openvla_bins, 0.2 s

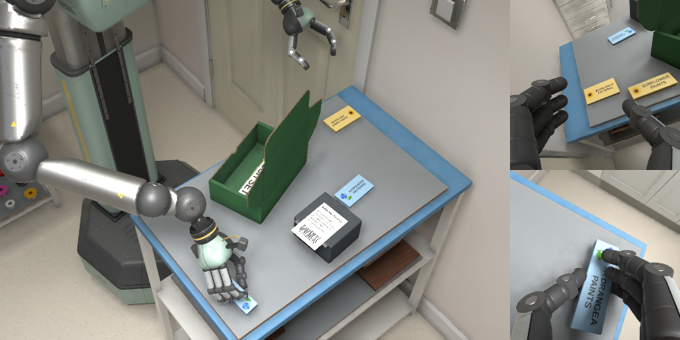R -37 267 1466, 45 83 33, -40 51 -76, 20, tips 0 -19 144, 23 16 145, 0 19 145, -23 23 147. L 173 -309 1773, 48 87 -6, -87 48 8, 66, tips 0 43 145, 23 -41 147, 0 -41 147, -23 -41 147. Base. Camera 2137, 0 -63 -78

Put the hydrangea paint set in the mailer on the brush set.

124 108 119 129 115 114 8 128 128 128 128 128 128 128 130 130 128 126 128 128 128 128 128 128 128 134 128 128 128 128 128 128 128 128 128 128 128 128 128 128 128
